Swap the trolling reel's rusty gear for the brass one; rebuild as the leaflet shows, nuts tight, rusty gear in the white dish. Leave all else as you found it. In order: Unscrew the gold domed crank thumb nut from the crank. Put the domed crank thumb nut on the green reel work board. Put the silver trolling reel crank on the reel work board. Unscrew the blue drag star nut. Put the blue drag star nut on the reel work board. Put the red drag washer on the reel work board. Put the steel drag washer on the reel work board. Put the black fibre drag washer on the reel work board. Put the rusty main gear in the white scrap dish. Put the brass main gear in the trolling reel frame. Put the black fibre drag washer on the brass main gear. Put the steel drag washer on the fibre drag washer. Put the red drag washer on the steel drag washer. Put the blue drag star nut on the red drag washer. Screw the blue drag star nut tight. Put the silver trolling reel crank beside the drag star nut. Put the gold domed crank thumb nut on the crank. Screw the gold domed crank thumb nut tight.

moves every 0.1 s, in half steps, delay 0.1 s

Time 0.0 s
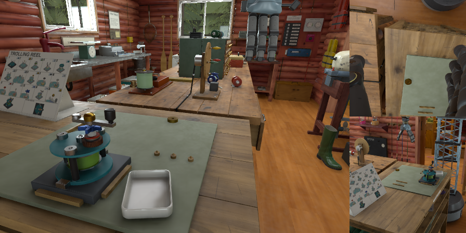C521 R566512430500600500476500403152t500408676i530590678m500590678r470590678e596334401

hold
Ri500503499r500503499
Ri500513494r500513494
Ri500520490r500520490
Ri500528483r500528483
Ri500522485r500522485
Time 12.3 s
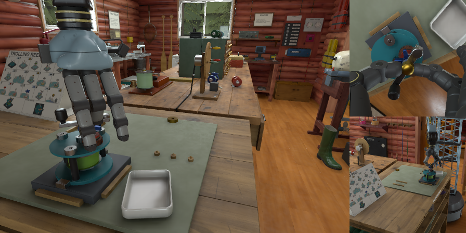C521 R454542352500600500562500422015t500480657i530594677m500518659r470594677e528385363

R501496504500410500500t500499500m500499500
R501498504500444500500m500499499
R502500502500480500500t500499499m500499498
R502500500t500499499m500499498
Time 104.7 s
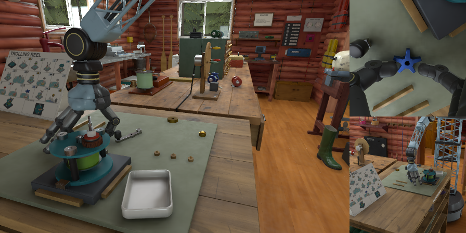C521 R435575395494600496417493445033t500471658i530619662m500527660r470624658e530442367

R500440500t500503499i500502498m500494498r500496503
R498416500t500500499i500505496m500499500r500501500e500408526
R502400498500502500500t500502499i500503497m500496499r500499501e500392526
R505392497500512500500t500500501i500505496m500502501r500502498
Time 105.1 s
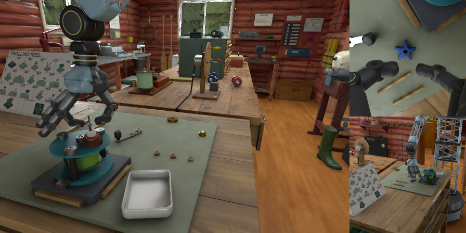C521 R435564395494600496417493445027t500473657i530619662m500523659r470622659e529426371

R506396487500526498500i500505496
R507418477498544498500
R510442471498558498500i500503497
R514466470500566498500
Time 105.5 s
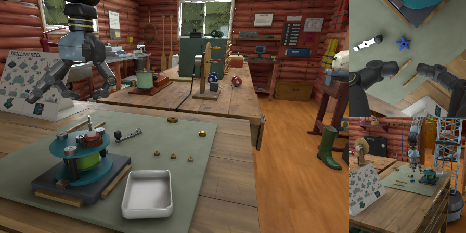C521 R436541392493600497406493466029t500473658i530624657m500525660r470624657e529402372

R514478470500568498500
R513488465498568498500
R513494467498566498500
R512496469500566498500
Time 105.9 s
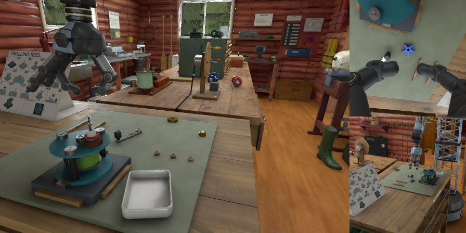C521 R440537385494600500401494516029t500473658i530625657m500525660r470624657e526390363

R515498468500566498500
R513496467500568498500
R512496469498568498500
R514498470498566498500
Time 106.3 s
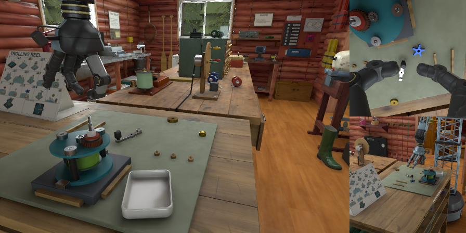C521 R442536379496600503421495561029t500473658i530625657m500525660r470624657e523386353

R514498470500566500500
R513496467500566500500
R513496467498568500500
R514498470498568498500
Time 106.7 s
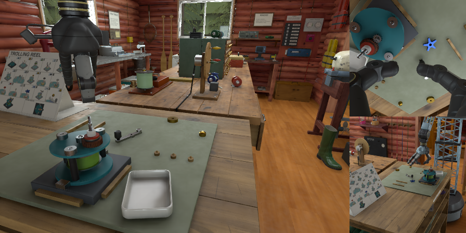C521 R445536372498600503460496592029t500473658i530625657m500525660r470624657e521383342

R514498472498566498500
R515498468498566500500
R515498468500566500500
R514496470500566500500
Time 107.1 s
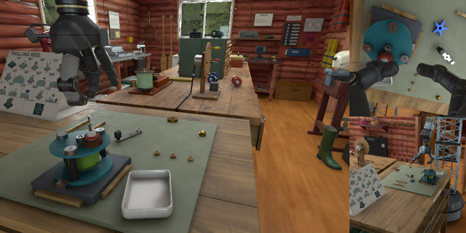C521 R448535366500600502509498600029t500473658i530625657m500525660r470624657e519381333

R514496470498568500500
R512496469498568502500
R514498470500566500500
R514498470500566500500
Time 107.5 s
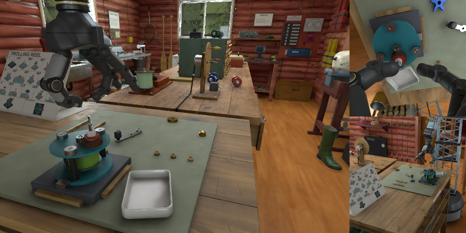C521 R451535360500600501556499583029t500473658i530625657m500525660r470624657e518379323

R514500470498566500500
R512510473500560502500
R511524479500548500500
R506544487500528500500
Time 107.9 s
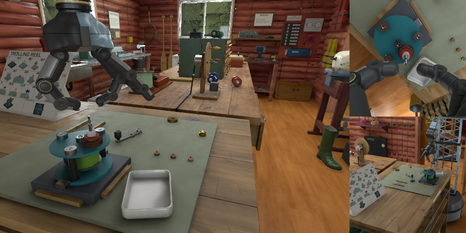C521 R454536353500600500587500549029t500473658i530625657m500525660r470624657e518378314

R501554496
R500552500
R500536500
R500516500
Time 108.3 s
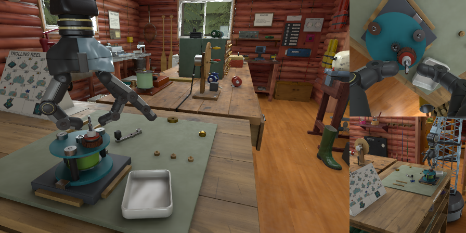C521 R454546353501600500591499542029t500473658i530625657m500525660r470624657e516387312

R502504500
hold
hold
R500508500
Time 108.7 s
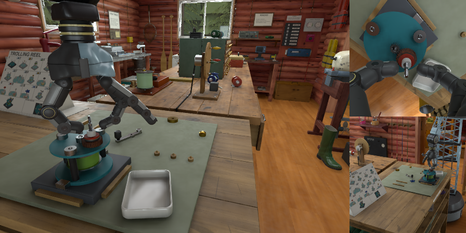C521 R455547353500600500591500542029t500473658i530625657m500525660r470624657e516388313

R498514502
R498518502
R500516502
hold
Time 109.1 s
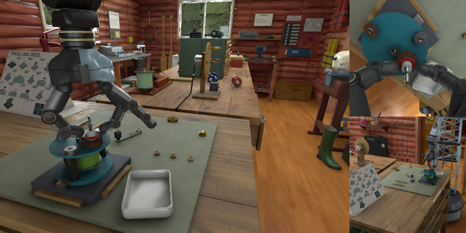C521 R454550353500600500591499542029t500473658i530625657m500525660r470624657e515391313

R500502500
hold
Rt500502499m500499500
Rt500506499m500495500
hold
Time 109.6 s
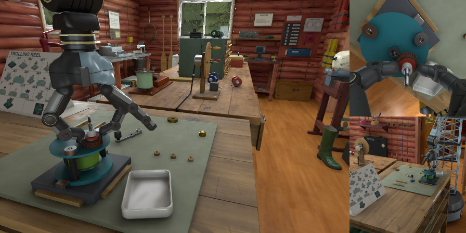C521 R454551353500600500591500542029t500473658i530625657m500525660r470624657e515392314

Rt500499500m500495500
Rt500499500m500499500
Rt500501498i500496503m500497498r500498502
Rt500503499i500493506r500496504
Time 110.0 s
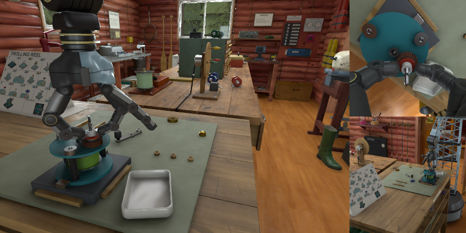C521 R454551353500600501591500542023t500474658i530625657m500521660r470624657e515391314

Ri500493506m500497499r500494505
Rt500503499i500492506r500492506
Ri500492506r500492506
Ri500492506r500493505
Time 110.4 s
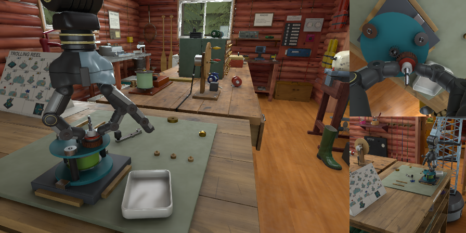C521 R454551353500600500591500542023t500475658i530616664m500521660r470617663e515392314

Ri500492505r500494504
R500492500r500494504
R500484502
R500468502i500499501r500496503
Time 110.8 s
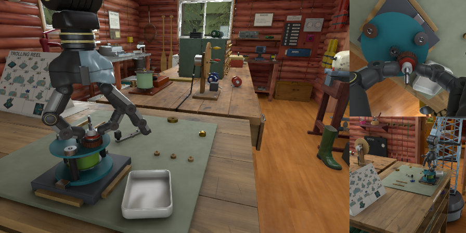C521 R454550353500600500591500542023t500475658i530607670m500521660r470610668e515391313

R500458500r500497502
R500452500
R502452500
R506452501
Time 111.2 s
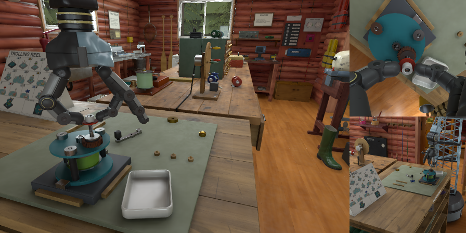C521 R454541353500600501591500542022t500475658i530606671m500521660r470606670e517385313

R516458500500504500500
R542476504500510500500
R570494508498516500500
R591506513498520498500
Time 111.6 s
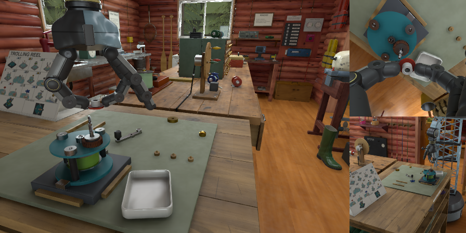C521 R460535353500600501593500537022t500475658i530606671m500521660r470606670e519375312

R601506516500522498500
R605508515500522500500
R605512513500522500500
R601524514500522500500
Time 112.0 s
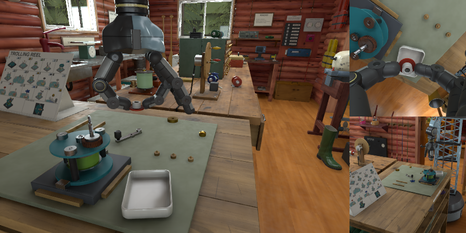C521 R481536356499600500598501522022t500475658i530606671m500521660r470606670e522367317

R593540513498520498500
R573564510498516498500
R553584508500512498500
R530598504
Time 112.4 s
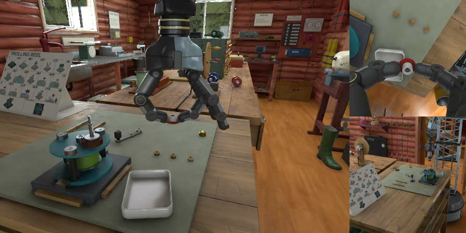C521 R498544359500600500600500510022t500475658i530606671m500521660r470606670e523366329

R512602502500502500500
R502598500
R500590500
R500568498
